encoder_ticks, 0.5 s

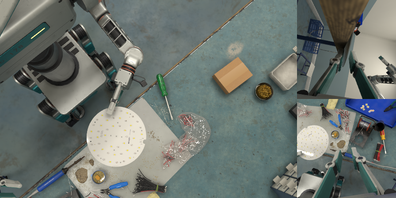R joints 110 74 -64 140 -116 105 11, 456 -286 300, 49 22 -85, 41 -91 0, 25. L joints -16 4 -2 119 -108 69 -15, 416 64 5, 46 -89 0, 0 0 100, 16. Torso joints 204. Camera 600 119 1039, -11 10 -99, 66 76 0
3303,2892,1317,3641,731,3245,2175,25,1871,2098,2030,3404,818,2837,1878,16,204

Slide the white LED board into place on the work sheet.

3303,2893,1317,3642,731,3245,2175,25,1830,2086,2010,3430,808,2822,1865,16,204
